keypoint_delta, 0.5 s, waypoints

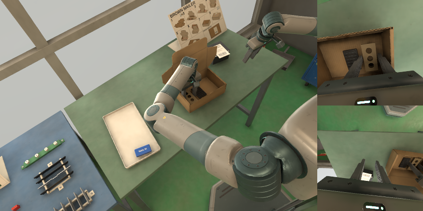R 380 838 865, -13 97 22, -86 0 -52, 40. L 54 1002 761, 0 100 0, -86 0 -51, 59. Base. Camera 1869, -10 81 58, 99 13 0

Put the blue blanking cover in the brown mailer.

R500500500 L500468500504500503496500499 B500500500
